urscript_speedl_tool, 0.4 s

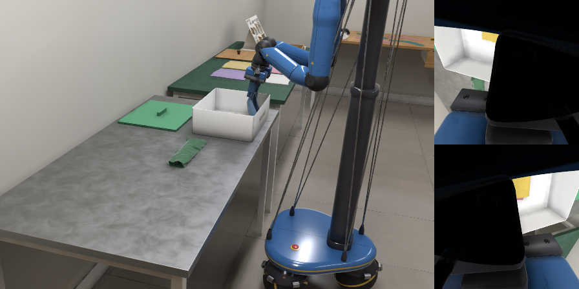R 211 617 2216, -20 98 6, -93 -21 29, 4. L 180 617 2114, -20 98 6, 93 21 -29, 3. Base. Camera 1612, 2 38 92, 100 -4 0

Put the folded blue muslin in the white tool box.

speedl(in_tool([-0.001, 0.009, 0.064, 0.10, 0.01, 0.00]), a=5) # right
rq_move(239) # right
speedl(in_tool([0.002, -0.010, 0.064, -0.10, 0.02, 0.00]), a=5) # left
rq_move(255) # left
set_base([0.000, 0.000, 0.000])
